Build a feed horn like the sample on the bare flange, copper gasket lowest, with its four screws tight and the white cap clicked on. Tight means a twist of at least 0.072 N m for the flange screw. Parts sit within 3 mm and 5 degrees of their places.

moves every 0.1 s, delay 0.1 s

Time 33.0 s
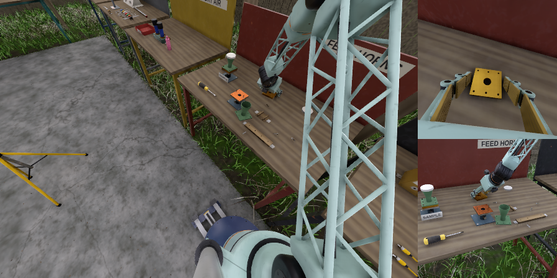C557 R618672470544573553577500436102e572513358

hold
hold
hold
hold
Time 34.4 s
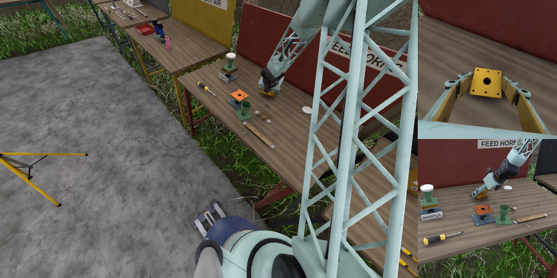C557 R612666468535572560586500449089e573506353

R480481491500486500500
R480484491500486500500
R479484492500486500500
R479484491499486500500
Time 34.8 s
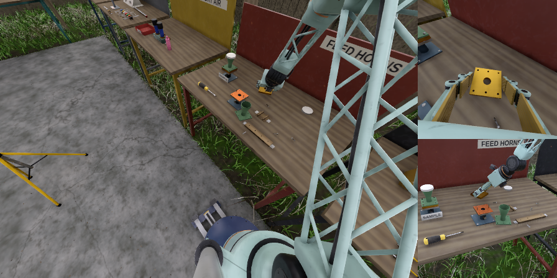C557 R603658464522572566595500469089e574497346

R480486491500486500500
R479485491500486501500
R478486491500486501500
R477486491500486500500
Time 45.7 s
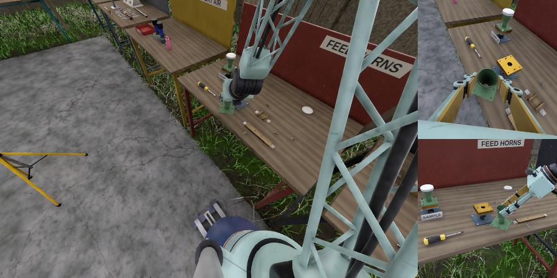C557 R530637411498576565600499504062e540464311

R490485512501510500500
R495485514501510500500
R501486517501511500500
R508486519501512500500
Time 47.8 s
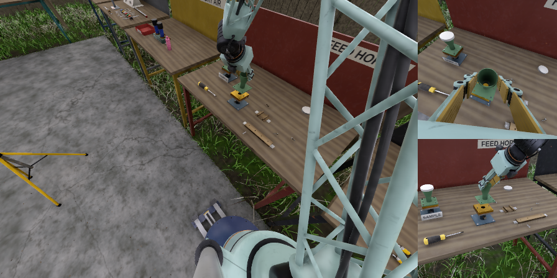C557 R553621441539576552579500439062e535470318

R498519504
R498517503
R499512501
R500505500500500500500
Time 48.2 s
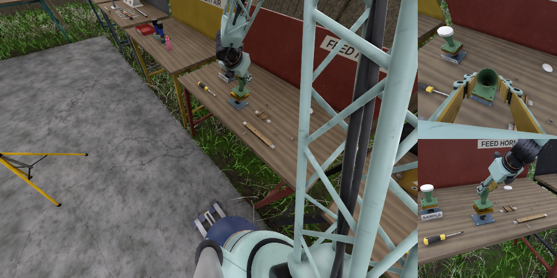C557 R552628443540576552579500439062e533474323

hold
R500500500
hold
hold
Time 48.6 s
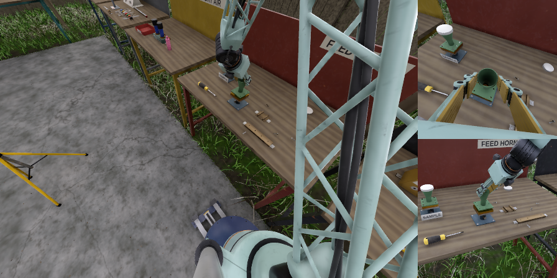C557 R552630443540576552579500439062e533475325

R500502500
R500503500
R500505500
R500505499
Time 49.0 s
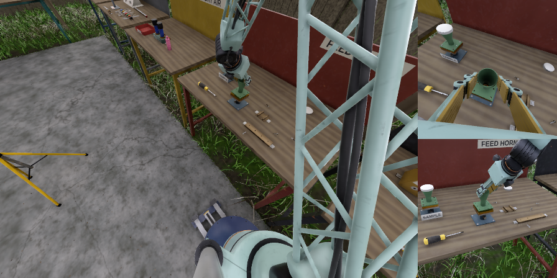C557 R552631443540576552579500439062e533476325

R500505500
R500504500
R500504500
R500504500
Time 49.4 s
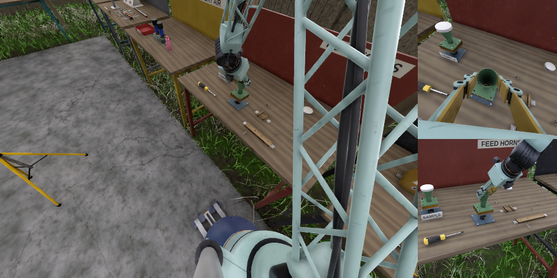C557 R552633443540575552579500439062e532477326

R500499500
hold
hold
R500500500
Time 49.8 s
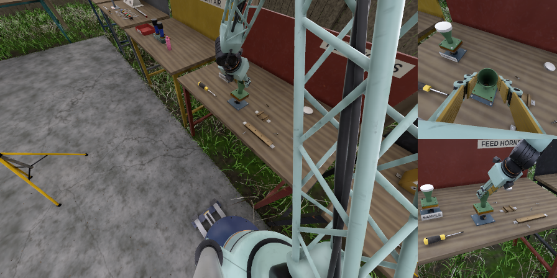C557 R552633443540576552579500439062e532477326

hold
hold
R499499500500500500523
hold
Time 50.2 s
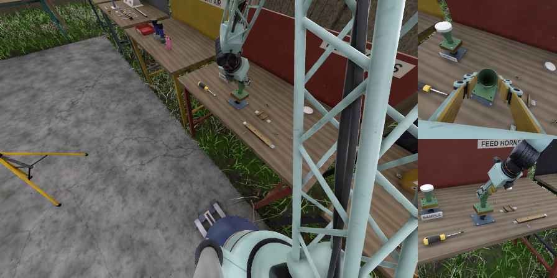C557 R552633443540576552579500439062e533477326

R500499500
hold
hold
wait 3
R500497500501502502500
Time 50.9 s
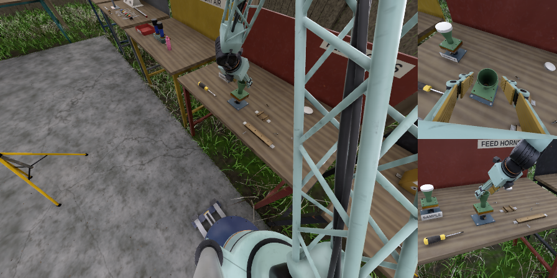C557 R552633443540576552579500439085e533477326

R500494500502504505500
R501490500503506508500
R502487499504509512500
R508482498506514517500
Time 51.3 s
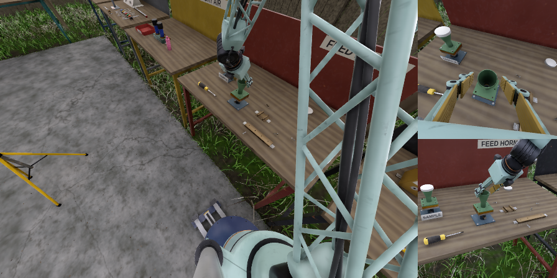C557 R552630443538577552575507435085e534475324

R516481496507518522500
R528492493507520526500
R538504491507520529460
R543518490506519530460
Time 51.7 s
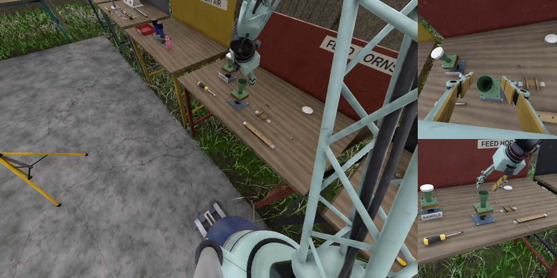C557 R559624441527581552550535420085e544468318

R543526490505519530460
R542532489504519530500
R541535489503519531460
R538536489502519530464
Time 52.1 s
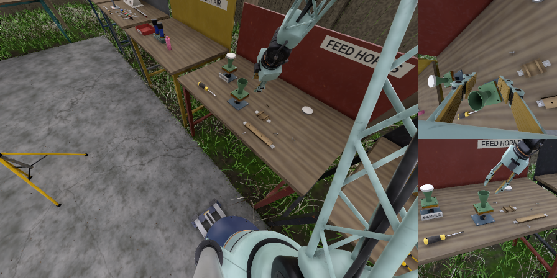C557 R577633437505584554504554416061e565469319

R534535490502519529500
R531531491502522529500
R529529492502526530500
R527528494502528530500
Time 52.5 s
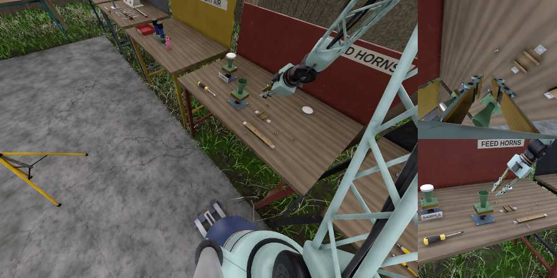C557 R592648433486580559454547425025e586479326

R525527495502528528500
R523525495502525524500
R519521495502522520500
R515517496502518516500
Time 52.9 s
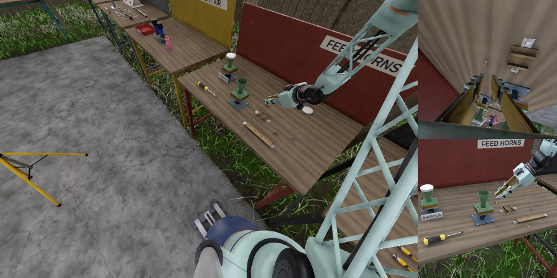C557 R603659431480570568414520454025e602491332

R512513497502513512500
R508510498501509508500
R505506499500506505500
R502503499500503502500
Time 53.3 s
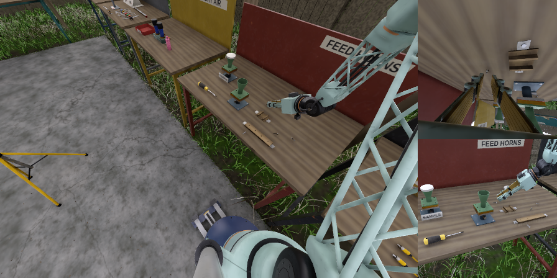C557 R609666429481565574403502474025e609498336

hold
hold
hold
hold
R499502502500500500492
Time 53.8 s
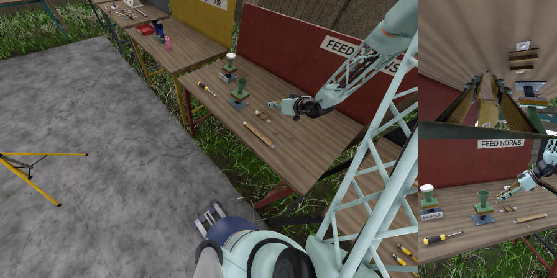C557 R609666429482564575403500476025e610499336

R499505505
R498508508500499500500
R498509509
R498510509500499500500
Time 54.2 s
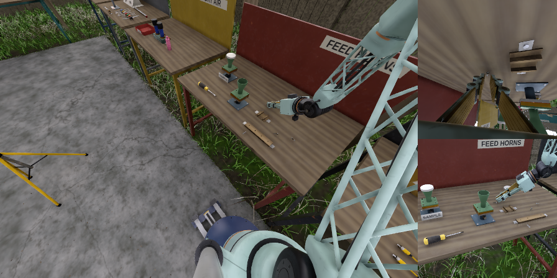C557 R609669432481564574403500476017e610501338

R498509507500499500500
R499506504
R499502502
hold
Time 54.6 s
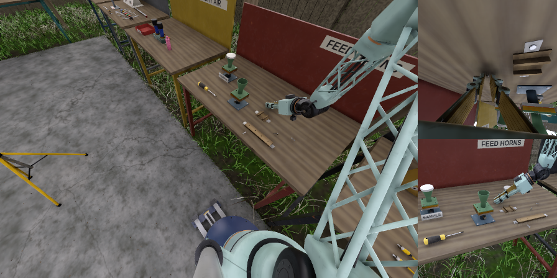C557 R608672434480564574403500475017e610504341

R500500501500500500482
hold
hold
hold
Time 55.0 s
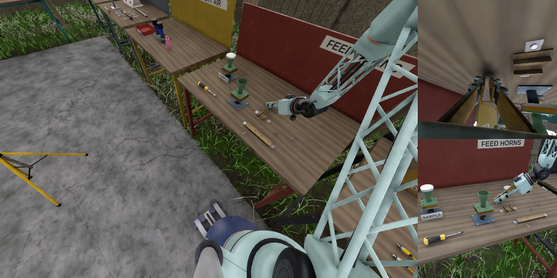C557 R608672434480564574403500475008e610505341

hold
hold
R499498500501497498500
R499496500503494496500
R497494500505490494500
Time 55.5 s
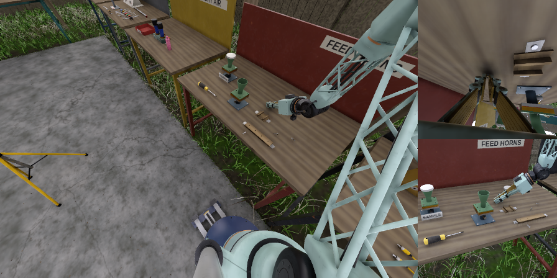C557 R608671434480564574404502472008e610504341

R496492501507486492500
R493489503510480489500
R492487504513476486500
R490486505516473485500
